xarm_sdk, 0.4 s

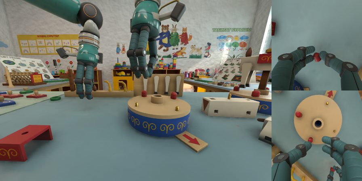R 440 12 123, 0 0 -100, -89 46 0, 22, tips 0 -20 145, 12 19 147, -12 19 147. L 462 200 53, -15 7 -99, 93 33 -12, 10, tips 0 14 145, 12 -12 146, -12 -14 147. Base. Head 6 12. Camera 178 10 127, 97 11 -21, 11 -99 0
right.set_servo_cartesian([440.5, 12.2, 123.1, 179.9, 0.2, -117.4])
right.set_gripper_position(150)
right.move_thumb(0.0, -20.0, 145.3)
right.move_index(11.5, 19.3, 146.8)
right.move_middle(-11.5, 19.4, 146.8)
left.set_servo_cartesian([461.7, 200.4, 52.9, -173.1, -6.4, 108.9])
left.set_gripper_position(68)
left.move_thumb(0.0, 14.5, 144.7)
left.move_index(11.5, -11.8, 145.8)
left.move_middle(-11.5, -13.6, 146.7)
base.move(0.0, 0.0, 0.0)
head.move(6.3, 12.0)

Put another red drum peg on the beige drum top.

right.set_servo_cartesian([440.5, 12.4, 123.0, 179.8, 0.2, -117.4])
right.set_gripper_position(151)
right.move_thumb(0.0, -19.5, 145.2)
right.move_index(11.5, 19.5, 146.9)
right.move_middle(-11.5, 19.8, 146.8)
left.set_servo_cartesian([436.8, 221.4, 61.5, -164.6, -22.9, 142.2])
left.set_gripper_position(55)
left.move_thumb(0.0, 13.3, 144.2)
left.move_index(11.5, -12.1, 145.6)
left.move_middle(-11.5, -12.2, 145.6)
